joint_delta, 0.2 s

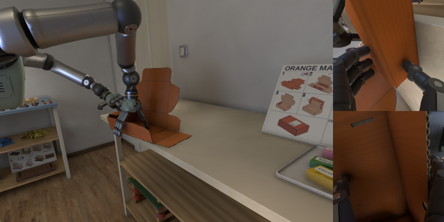R joints 103 12 -121 94 -62 16 -9, 497 -48 23, -9 0 -100, -100 -1 9, 126, tips 0 -78 144, 23 74 147, 0 75 147, -23 74 147. L joints 84 62 -115 107 -6 20 40, 546 120 71, 27 -84 -46, 28 53 -80, 52, tips 0 34 145, 23 -40 147, 0 -36 146, -23 -33 147. Torso joints 702. Base. Camera 127 -892 326, 54 81 -24, 82 -57 -7

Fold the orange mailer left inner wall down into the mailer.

R492494495482498522487493t500511504i500500500m500499500r500499500 L475498505475539538485499t500499500i500501500m500500500r500500500 B500500500
